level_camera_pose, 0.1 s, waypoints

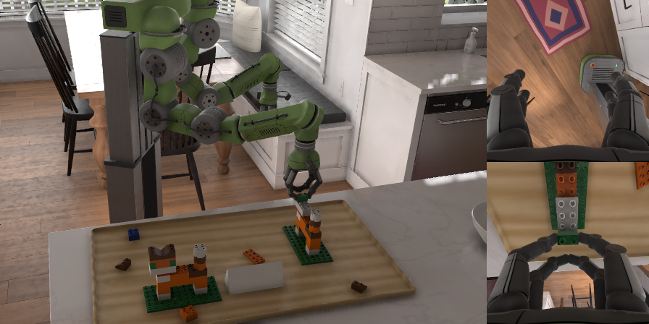R 201 845 1453, 0 100 0, -97 0 -23, 24, tips 18 -20 146, 18 21 146, -18 5 141, -18 -4 141. L 131 909 2136, 0 100 0, -20 0 -98, 126, tips 18 74 147, 18 -74 147, -18 -74 147, -18 74 147. Base. Camera 982, 1 46 89, 100 -3 0
R550711613500600500403500477024t500500500i500500500m500500500r500500500 L533727784500600500480500402126t500500500i500500500m500500500r500500500 B500500500

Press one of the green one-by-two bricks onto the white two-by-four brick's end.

R550713613500600499403500477010t500535480i500451468m500470479r500530478
